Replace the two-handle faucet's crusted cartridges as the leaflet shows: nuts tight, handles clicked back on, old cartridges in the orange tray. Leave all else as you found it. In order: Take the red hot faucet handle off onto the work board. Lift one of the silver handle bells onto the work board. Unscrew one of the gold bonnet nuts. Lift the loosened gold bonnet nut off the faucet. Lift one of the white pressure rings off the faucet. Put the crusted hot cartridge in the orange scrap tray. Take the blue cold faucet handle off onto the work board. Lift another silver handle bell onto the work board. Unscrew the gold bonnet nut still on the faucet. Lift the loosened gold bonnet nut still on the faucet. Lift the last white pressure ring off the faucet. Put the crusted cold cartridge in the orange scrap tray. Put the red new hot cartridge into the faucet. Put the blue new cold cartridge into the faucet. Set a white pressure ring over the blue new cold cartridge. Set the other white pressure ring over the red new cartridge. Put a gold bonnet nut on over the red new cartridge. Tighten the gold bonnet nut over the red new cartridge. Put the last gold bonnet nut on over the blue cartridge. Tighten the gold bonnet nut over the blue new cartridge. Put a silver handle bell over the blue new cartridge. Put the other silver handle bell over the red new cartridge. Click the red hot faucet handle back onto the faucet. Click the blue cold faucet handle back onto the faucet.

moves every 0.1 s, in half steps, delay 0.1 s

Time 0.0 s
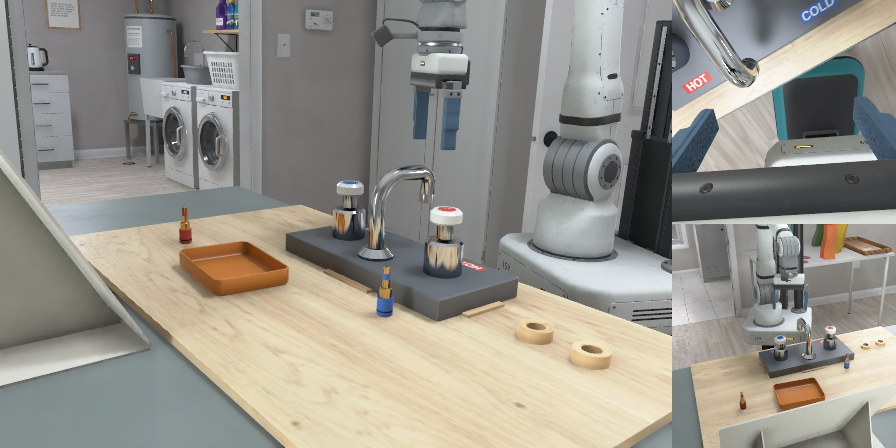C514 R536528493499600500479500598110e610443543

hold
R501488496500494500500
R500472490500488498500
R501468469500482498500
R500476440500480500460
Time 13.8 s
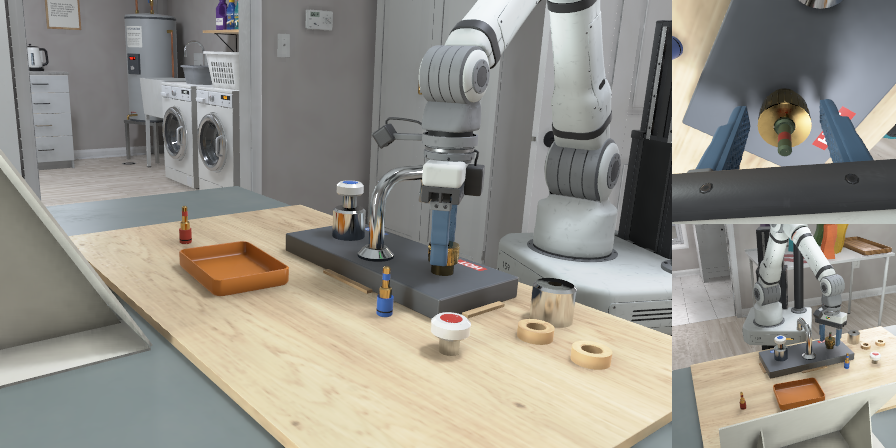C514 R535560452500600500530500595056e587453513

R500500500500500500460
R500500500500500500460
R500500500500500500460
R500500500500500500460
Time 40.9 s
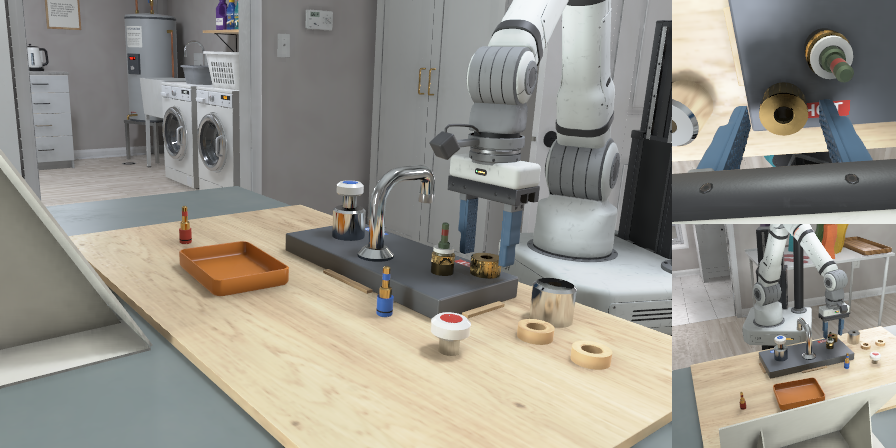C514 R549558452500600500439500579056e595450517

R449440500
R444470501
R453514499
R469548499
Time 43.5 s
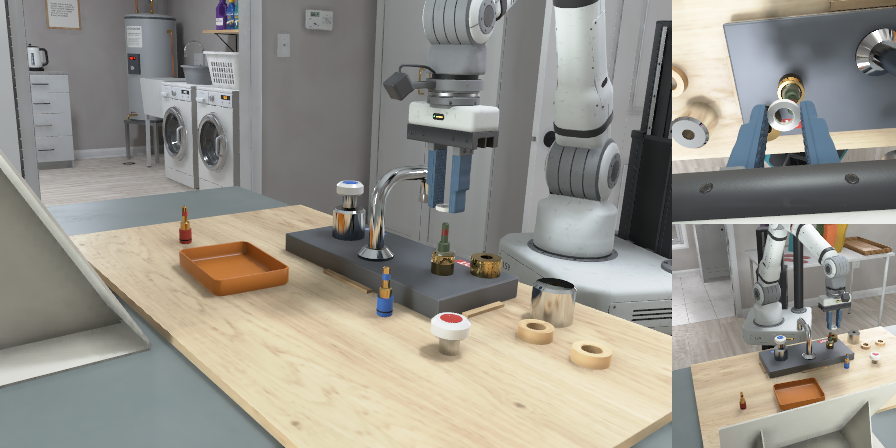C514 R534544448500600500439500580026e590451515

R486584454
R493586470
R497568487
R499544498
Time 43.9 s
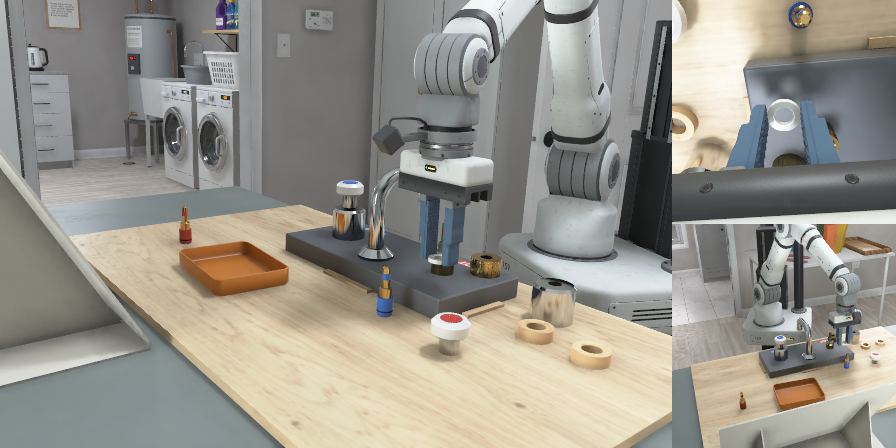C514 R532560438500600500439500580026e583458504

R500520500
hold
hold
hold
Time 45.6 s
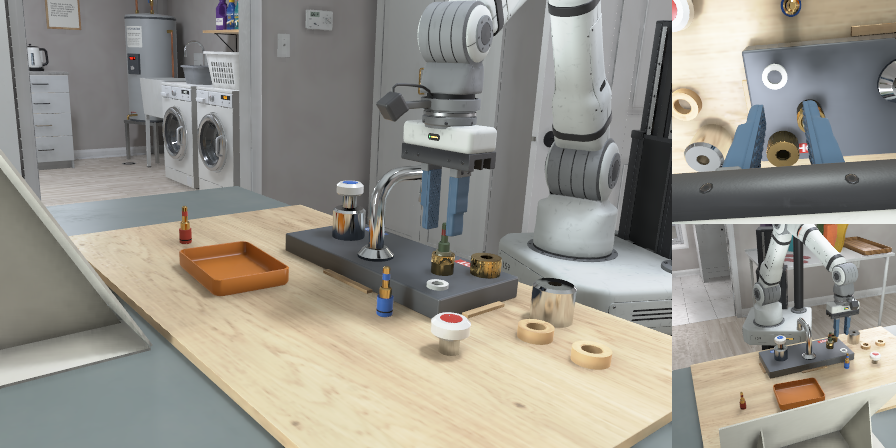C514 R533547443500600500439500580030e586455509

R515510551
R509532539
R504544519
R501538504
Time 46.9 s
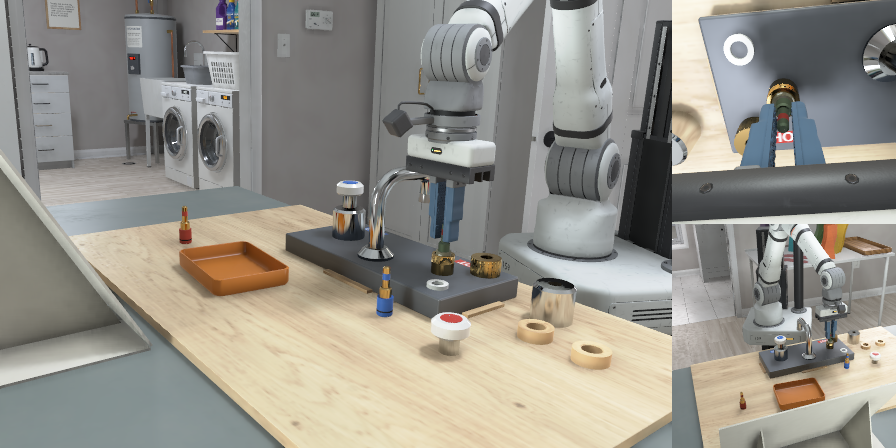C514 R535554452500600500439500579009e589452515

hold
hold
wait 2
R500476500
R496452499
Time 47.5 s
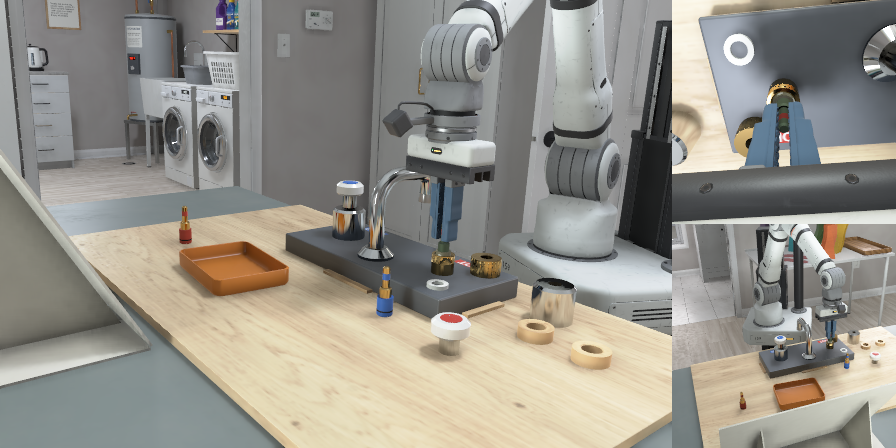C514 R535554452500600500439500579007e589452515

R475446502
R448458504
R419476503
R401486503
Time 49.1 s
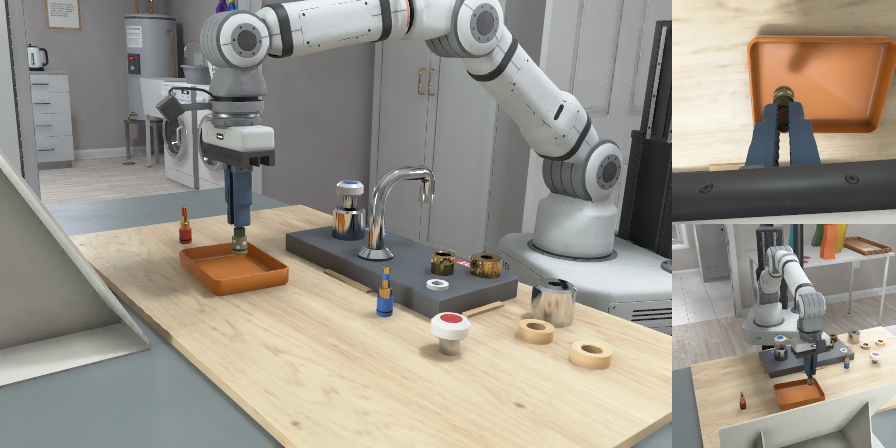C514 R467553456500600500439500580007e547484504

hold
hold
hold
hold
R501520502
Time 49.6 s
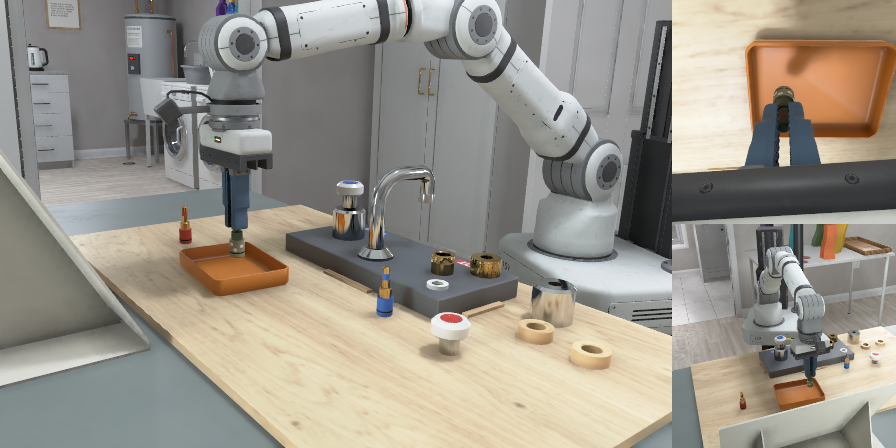C514 R467553456500600499439500580007e546484504

R503542505
R503546505
R501534502
R502518500
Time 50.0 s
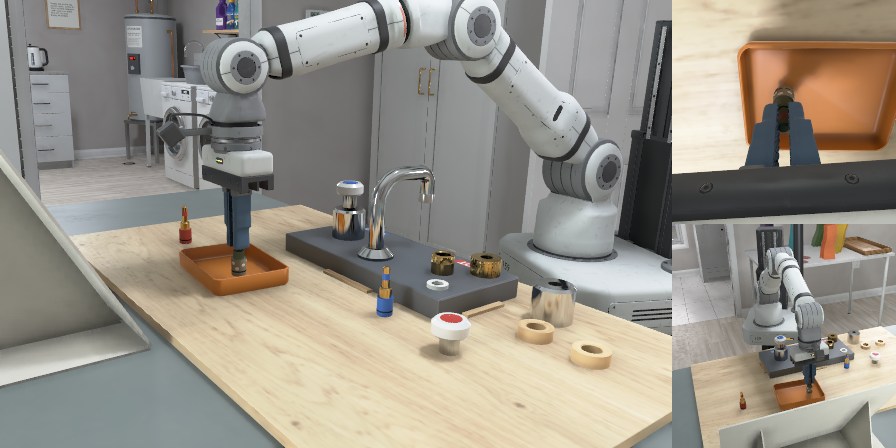C514 R467561457500600500439500580007e546485504

hold
hold
R500500500500500500523
hold
hold
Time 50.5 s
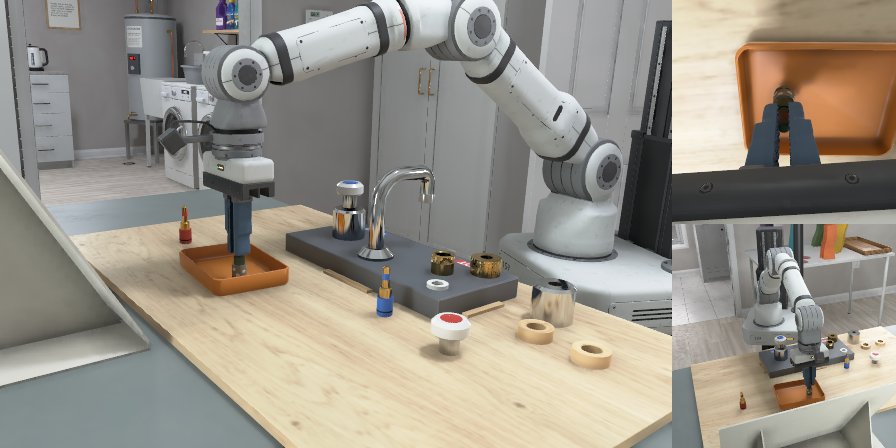C514 R467562457500600500439500580007e546485504

hold
hold
hold
R503488503500500500530
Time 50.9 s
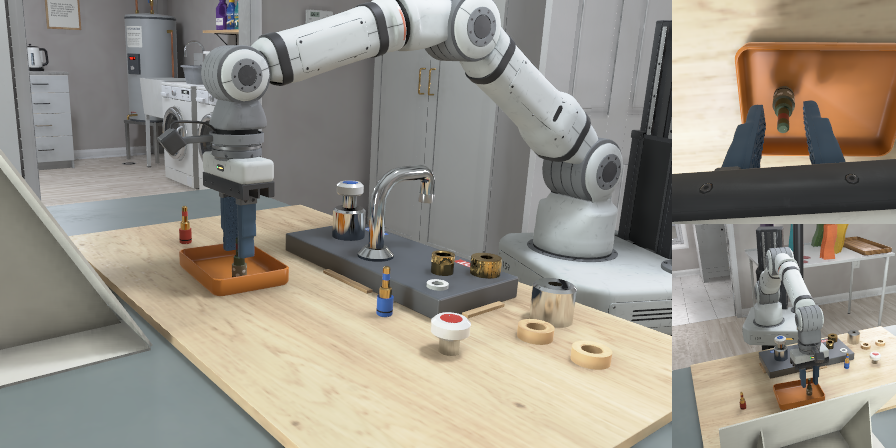C514 R467562457500600500439500580030e546485504

R508466508
R522446522
R540440538
R555442552
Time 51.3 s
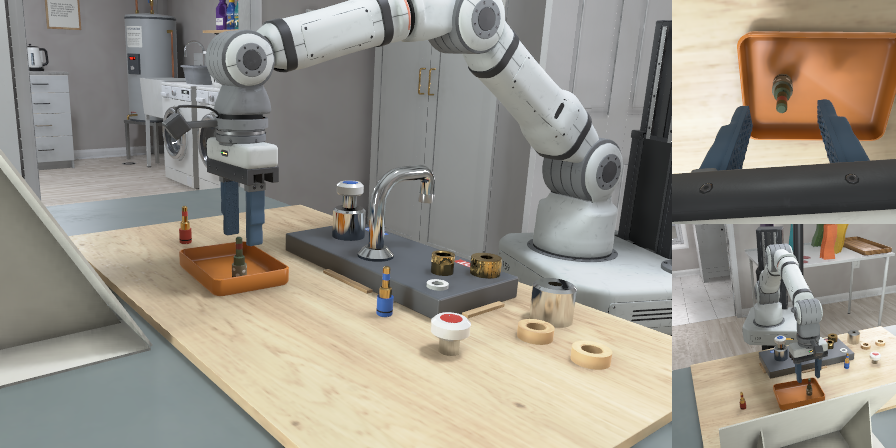C514 R469556459500600499439500580057e548480506

R564448560
R565454563
R565458563
R567462563
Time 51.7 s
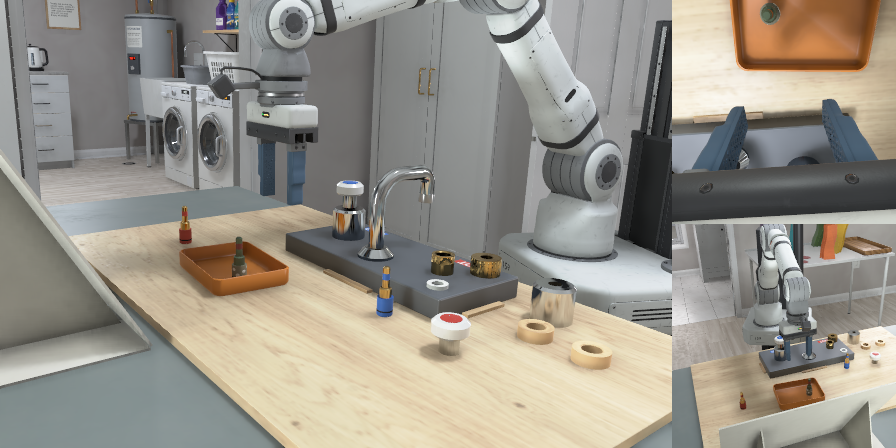C514 R482545471499600499439500579060e562464516

R569464566
R567470563
R564480560
R554496552
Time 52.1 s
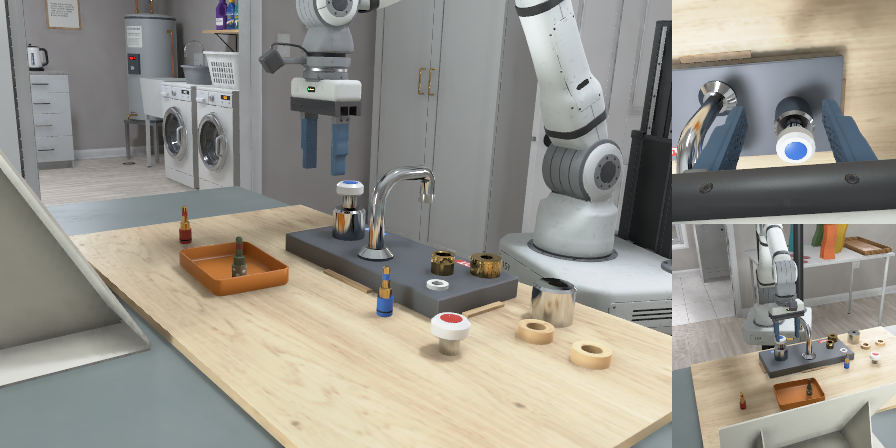C514 R496537485499600499439500579060e577453526

R535512535
R517518516
R505512505
hold
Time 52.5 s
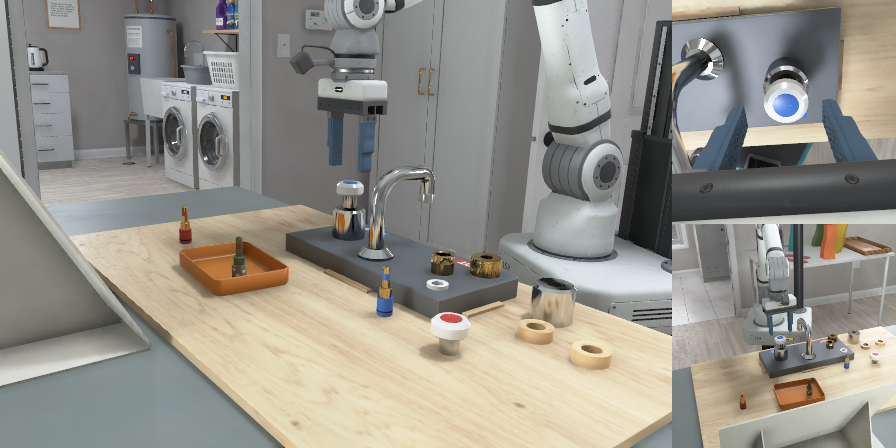C514 R504539492500600499439500579060e584449531

hold
R500520502
R501540504
R501548504
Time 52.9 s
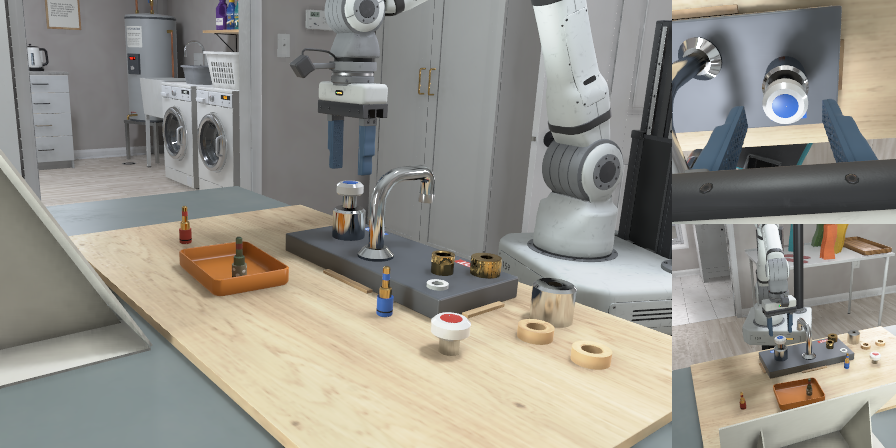C514 R505541493500600500439500579060e584449531

R500540502
R500524500
hold
hold
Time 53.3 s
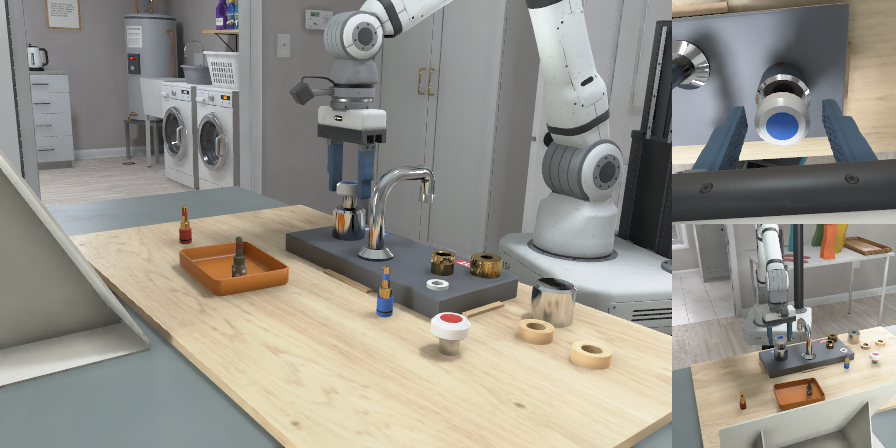C514 R505549493500600500439500579060e581451530

R502500500500500500460
R500500500500500500460
R500498500500500500460
hold
R500500500500500500460
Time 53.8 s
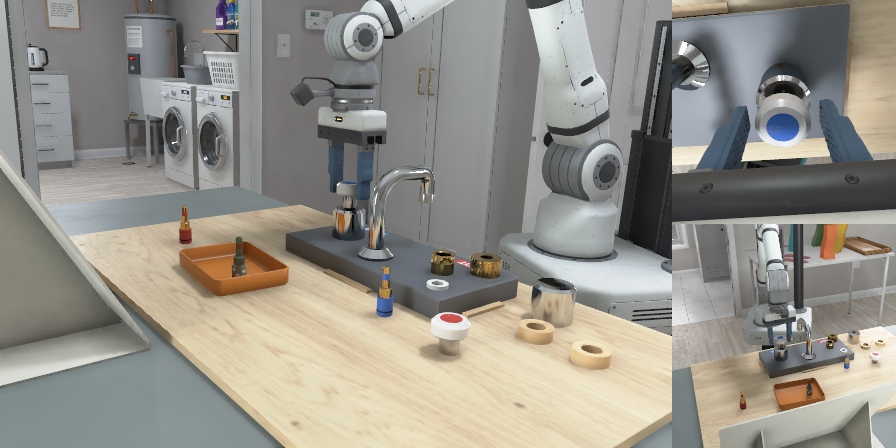C514 R505549493500600500439500579052e581451530

R500500500502500500460
R500500502502500500490
R500500502500500500490
R500500502500500500490
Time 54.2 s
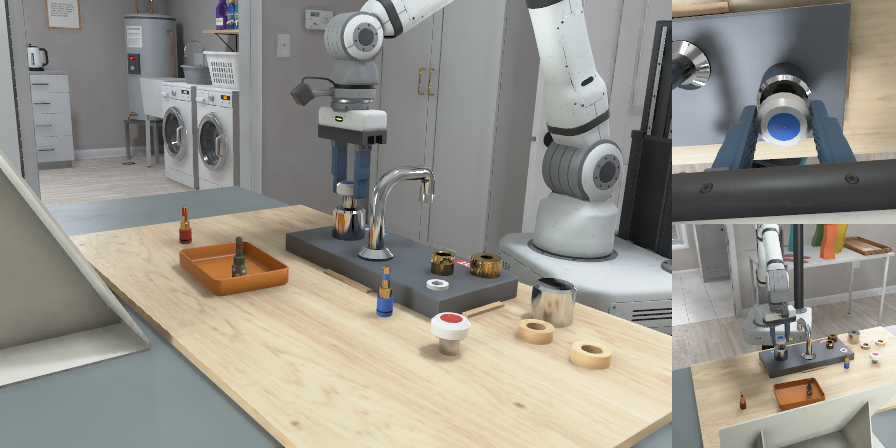C514 R505549493500600500439500579041e581451530

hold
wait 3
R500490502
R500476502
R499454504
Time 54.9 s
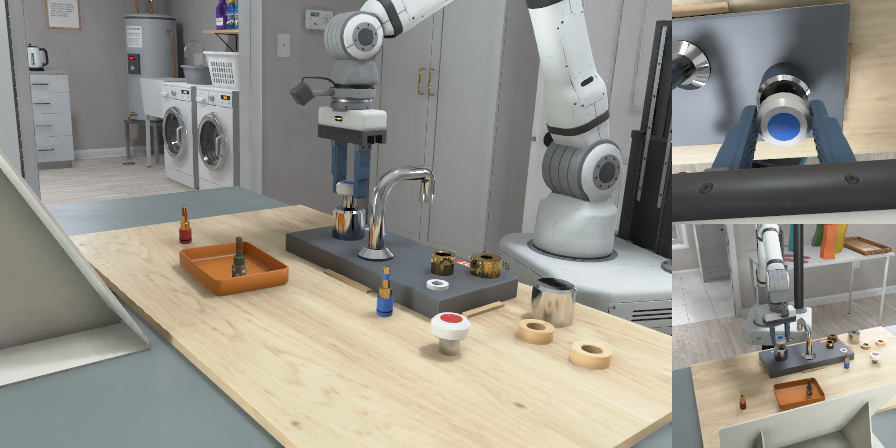C514 R505549493500600500439500579041e581451530

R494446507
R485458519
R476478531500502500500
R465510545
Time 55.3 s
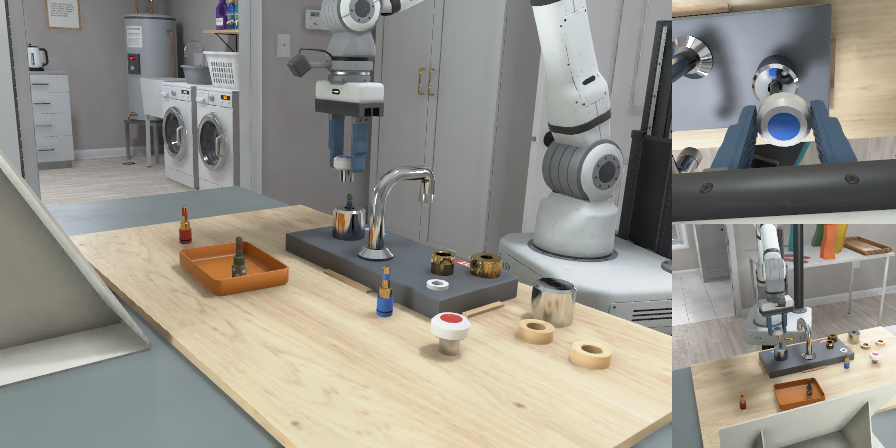C514 R503539496500600500439500580042e584449532

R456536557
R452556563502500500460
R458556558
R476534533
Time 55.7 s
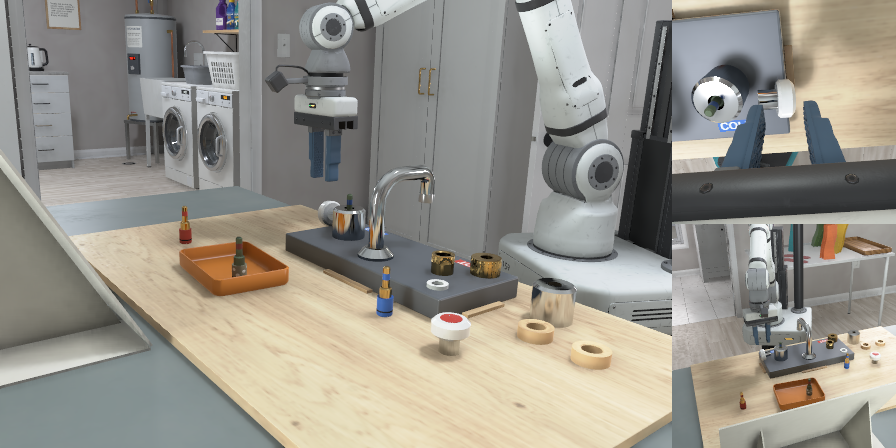C514 R493547508500600500440500580028e577452534

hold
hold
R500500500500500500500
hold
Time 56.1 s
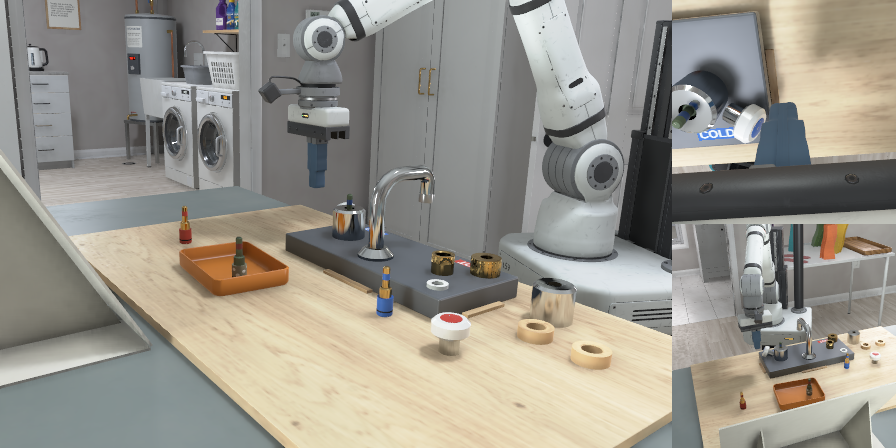C514 R492550511500600500440500580000e574453534

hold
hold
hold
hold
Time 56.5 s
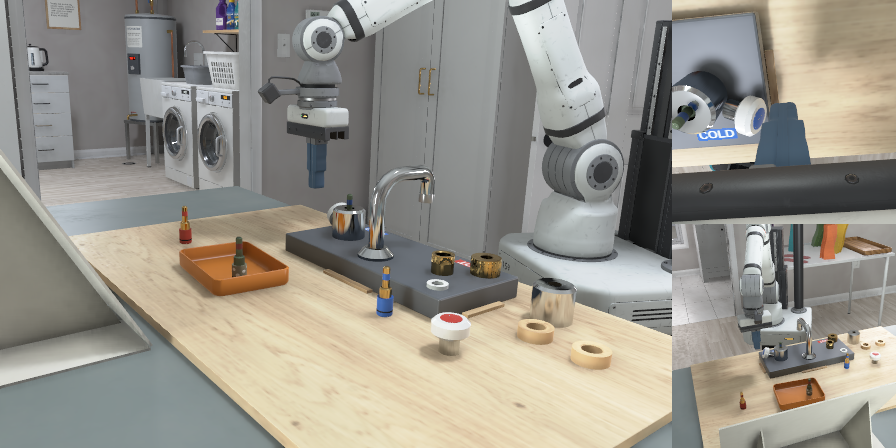C514 R491550511500600500440500580000e573453534

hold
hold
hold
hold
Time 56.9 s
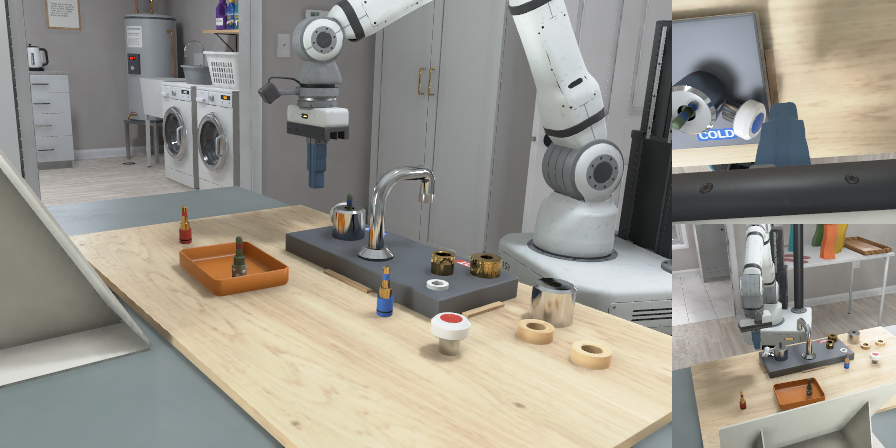C514 R491550511500600500440500580000e573453534

R502500500498498500540
R504500501494486499540
R506498501488472497540
R508498500484466496540
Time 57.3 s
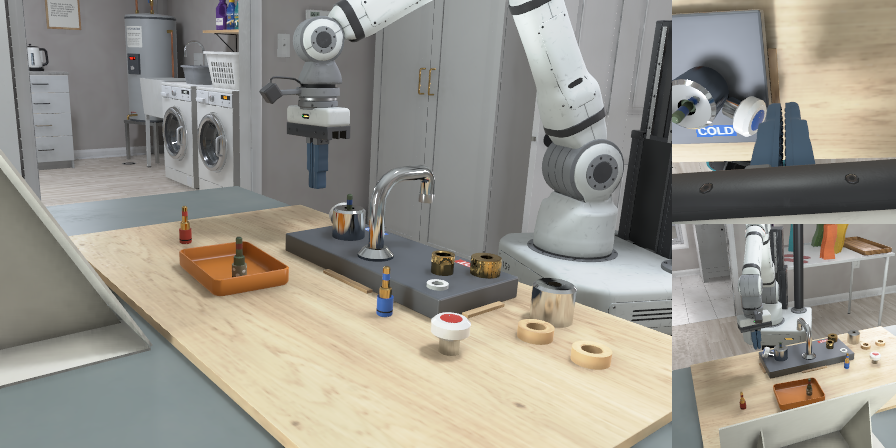C514 R492550511501600497434503575007e574453535

R510498500484466496540
R508498500484466498540
R508498500484466500533
R508500502482466500500
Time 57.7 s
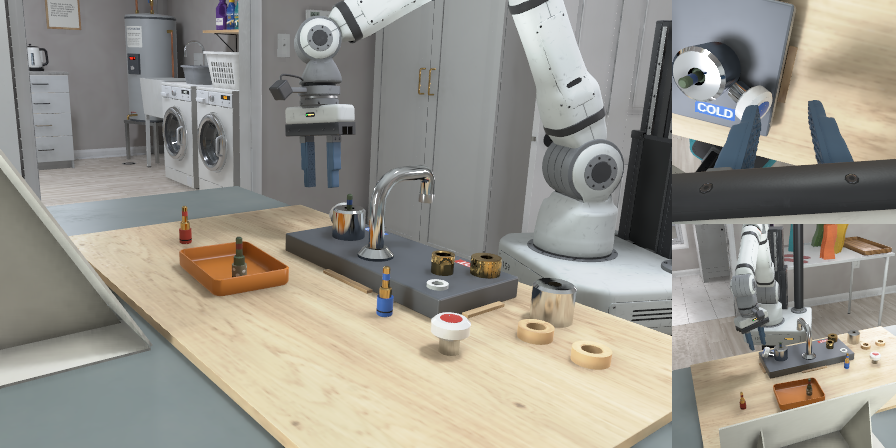C514 R494550511505599487418512555043e574453537

R510498502482466500500
R508498502483468502500
R510498500483468504500
R510498500481468504500
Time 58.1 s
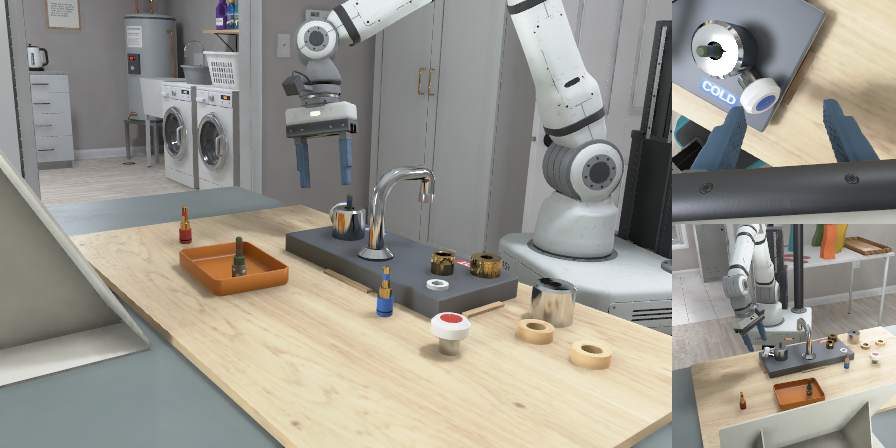C514 R496550511509597476407516532062e574452539

R508498502481468504500
R508498502482468506500
R508498500482468506500
R508498500480468508500
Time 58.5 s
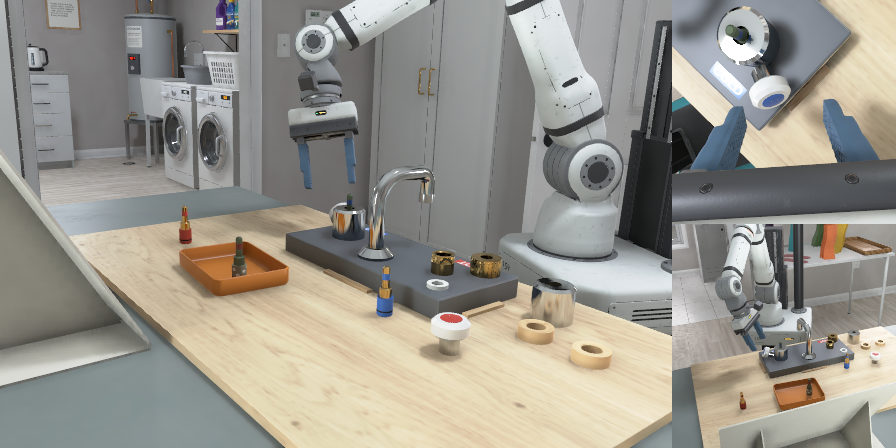C514 R498549512513593465401516506062e573453541

R508498502480468508500
R510498502479470509500
R510498500479470509500
R508498502479470509500
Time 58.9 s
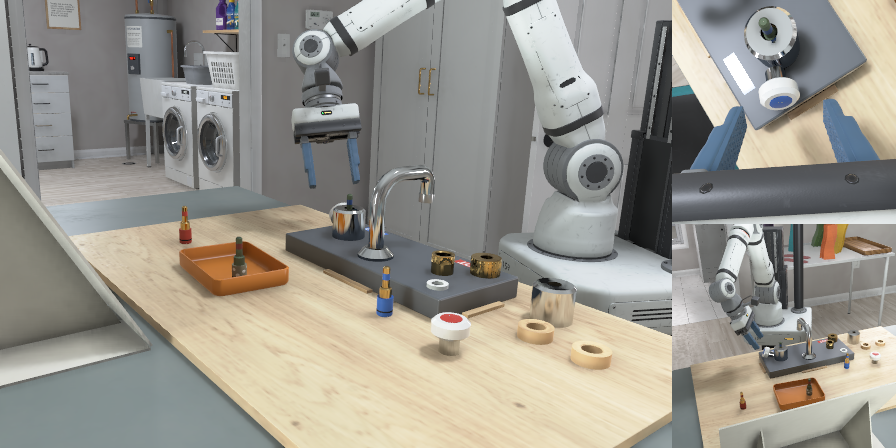C514 R499549512516588455402508481062e572453543

R506500501481474510500
R504516501488484507500
R504530501
R502524500
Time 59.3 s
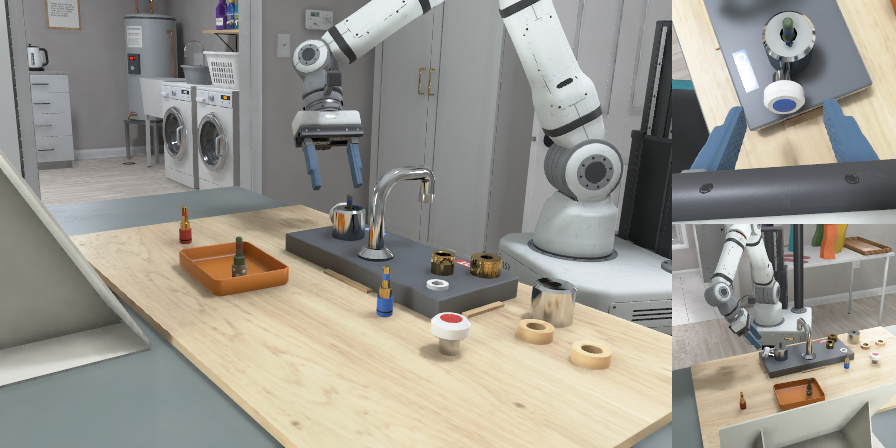C514 R501551512519584449406500465062e570454545

R500508500
hold
hold
R504516491
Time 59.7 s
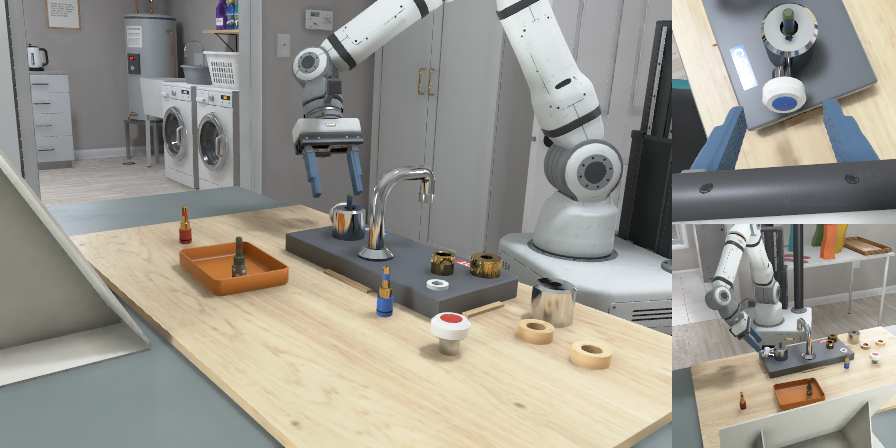C514 R501553512519584449406500465062e569455545

R507532481
R507540477
R509538478
R509530480
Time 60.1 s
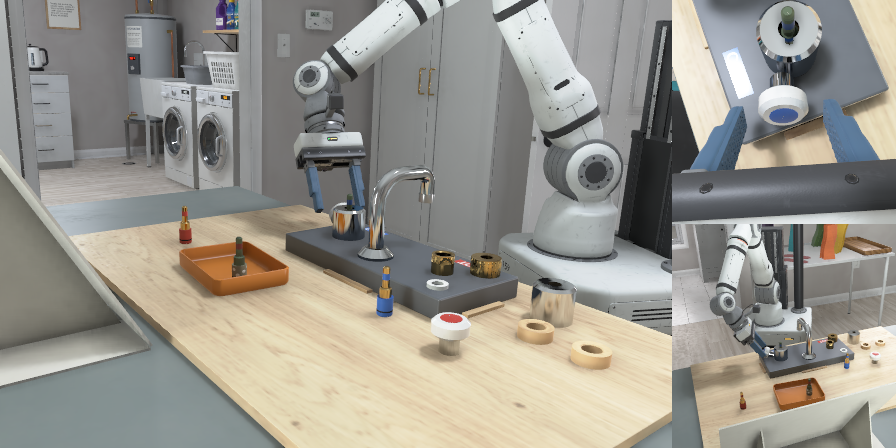C514 R502560508519584449406500465062e567456543

R506524485
R504514493
hold
hold
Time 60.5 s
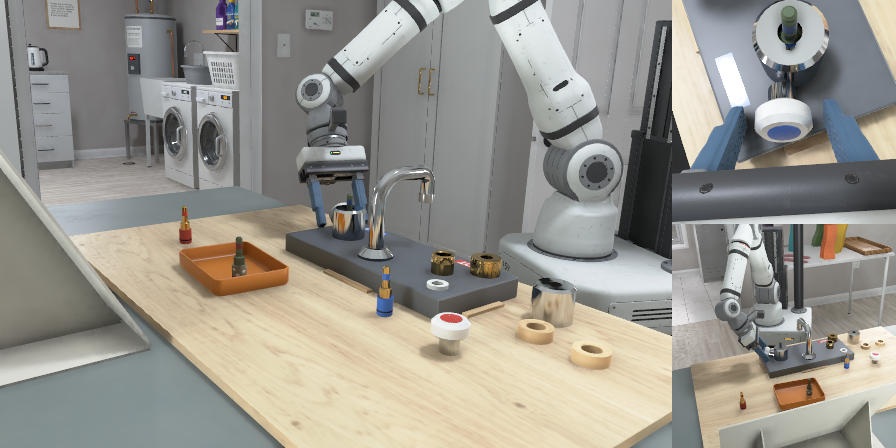C514 R503564506519584449406500465062e565457542

R500498500500500500460
R500498500500500500460
R500500500500500500460
R500500500500500500460
R500500500500500500460
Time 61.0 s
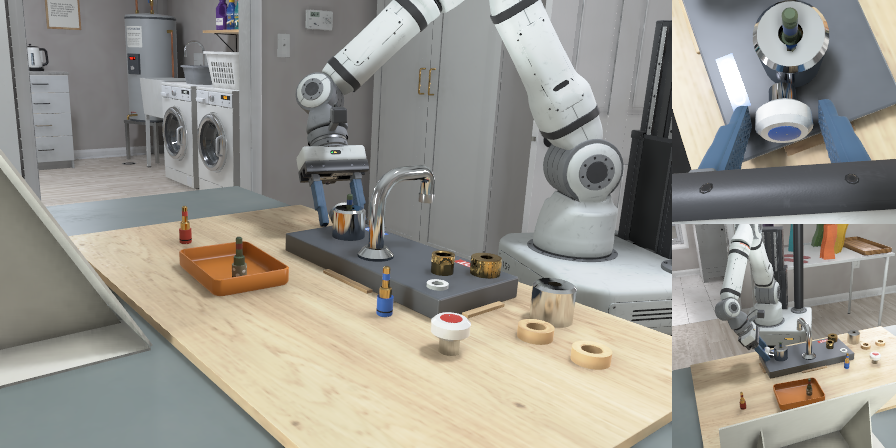C514 R503564506519584449406500465050e565457542

R500498500500500500460
R500498500500500500490
R500500500500500500490
R500500500500500500490
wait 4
R500484500
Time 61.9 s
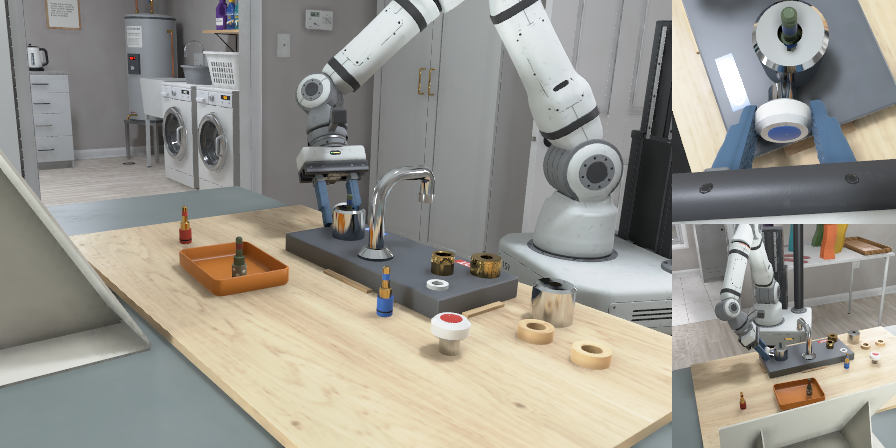C514 R503564505519584449406500465041e565457542

R500468500
R502462500
R500466502500500498500
R494480507512508493500
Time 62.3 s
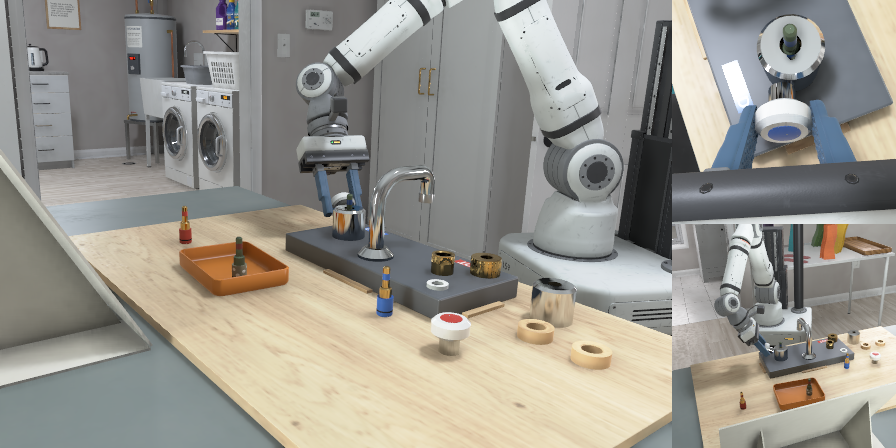C514 R503559506519584449406500465041e568455542

R489494512524514487500
R485502513528518486500
R484502515530518487500
R486500515530520487500
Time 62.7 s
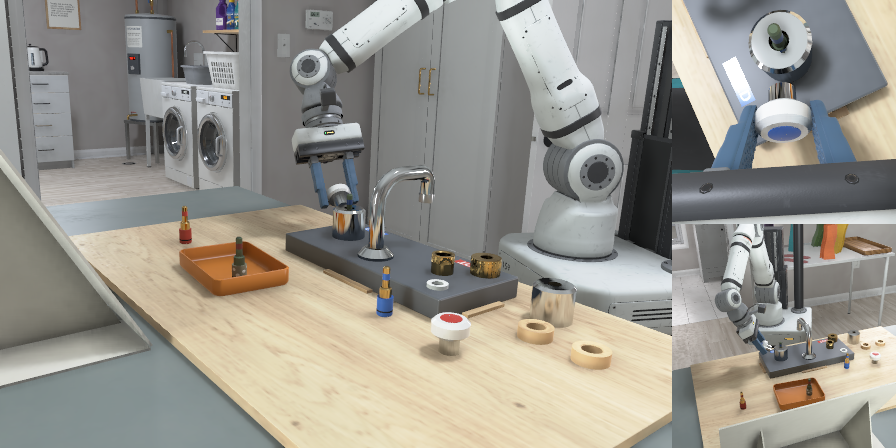C514 R501557508521589459404511475041e567455541

R487500513529520488500
R486502515531520489500
R486502515531520491500
R486500515530520493500
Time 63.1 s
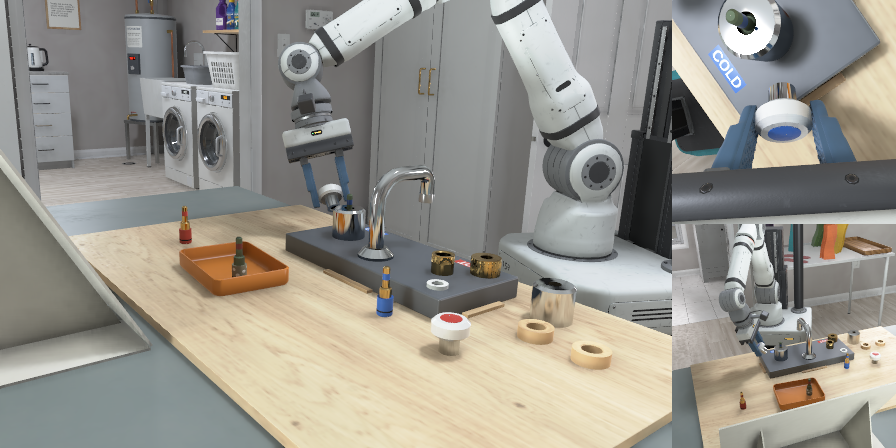C514 R498557511525594476403524493041e565457538

R486500515530520493500
R487500513530520493500
R487500513532520493500
R486500515532520495500
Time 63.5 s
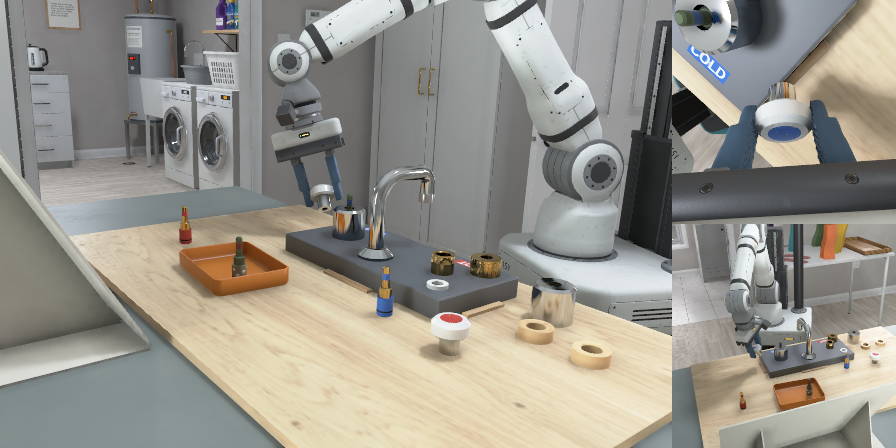C514 R495557513527596491405528511041e561460535

R484498515531520497500
R486498515531520497500
R487498513531520499500
R486500515533520500500
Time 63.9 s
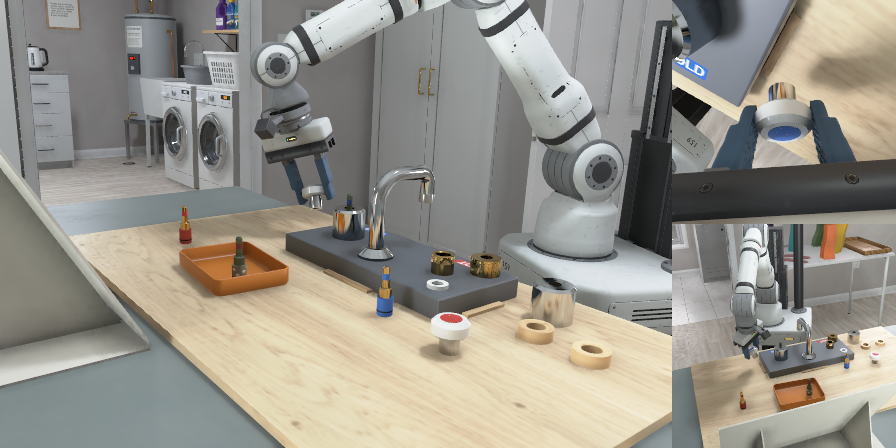C514 R492557517530595509409526532041e557464531

R486498515533520502500
R485498513533520502500
R485496513532518503500
R486498515532518503500
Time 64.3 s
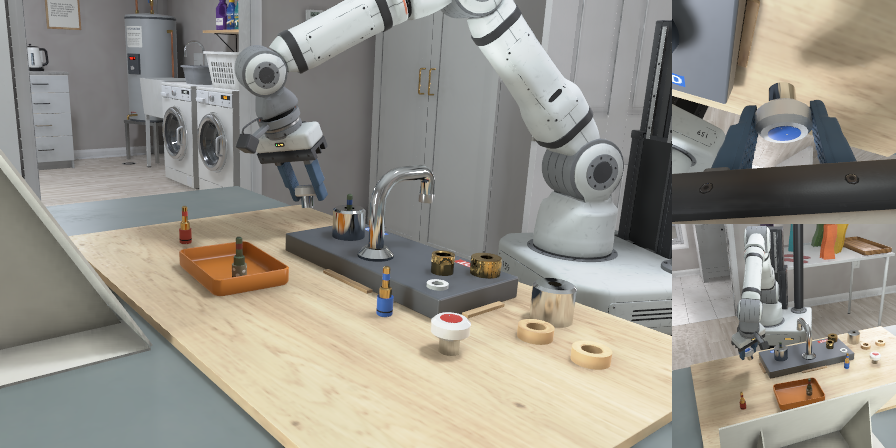C514 R489557520533590528416514553041e552468527

R488500516530516505500
R492516508520510503500
R498536501
R500546500
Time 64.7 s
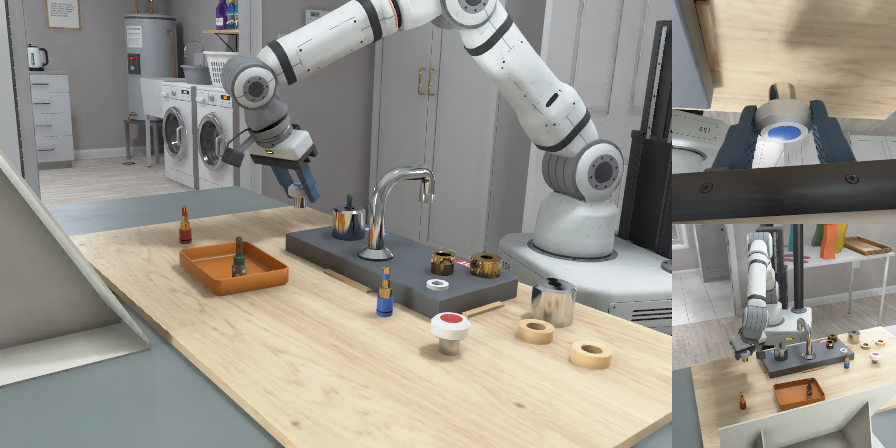C514 R486558523535584542423500564041e548473524

R500544500
R500532500
R500520500
R500512500
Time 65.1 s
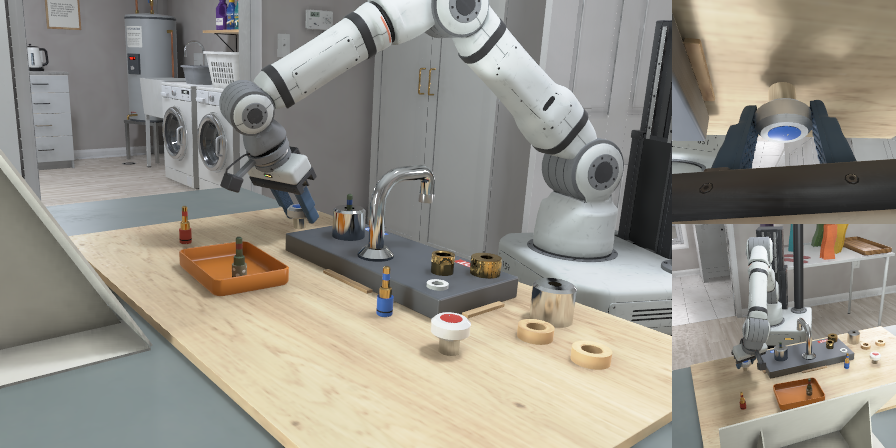C514 R486567523535583542423500564041e545476523

R500510500
hold
hold
hold
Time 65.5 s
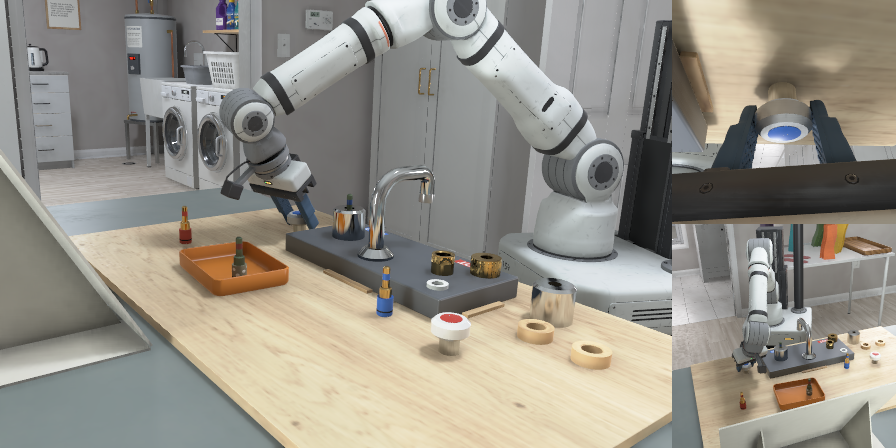C514 R486569523535584542423500564041e544477523

hold
R500500500500500500521
hold
hold
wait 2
